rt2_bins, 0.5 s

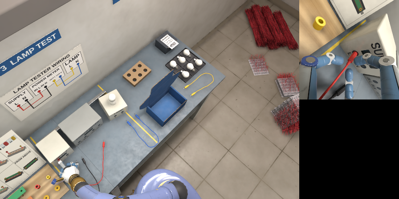R 515 418 42, 79 18 -59, 48 -78 40, 25, tips 0 -22 133, 17 10 133, -18 10 132. Base. Camera 92 230 1437, 33 -29 -90, -54 -84 7

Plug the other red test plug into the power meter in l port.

0 122 124 133 128 128 126 208 128 129 128 128 128 128 128 128 128 128 128 128
